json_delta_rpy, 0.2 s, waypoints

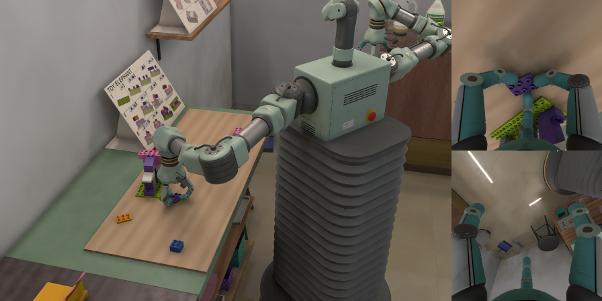R 261 -428 239, 0 0 -100, 37 93 0, 142, tips 0 -82 147, 71 41 147, -71 41 147. L 187 568 13, 0 0 -100, -48 88 0, 31, tips 0 21 131, 23 -11 132, -22 -10 132. Base. Camera -1092 1177 1056, 72 -46 -52, -55 -83 -3

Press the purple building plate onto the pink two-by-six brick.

{"right": {"position": {"x": -0.1, "y": 0.0, "z": 0.0}}, "left": {"position": {"x": 0.5, "y": 0.0, "z": 24.6}, "grip": 0.11, "thumb": {"thumb_x": 0.0, "thumb_y": -1.0, "thumb_z": -0.9}, "index": {"index_x": -9.0, "index_y": 1.0, "index_z": -4.0}, "middle": {"middle_x": 9.1, "middle_y": 1.1, "middle_z": -4.1}}}
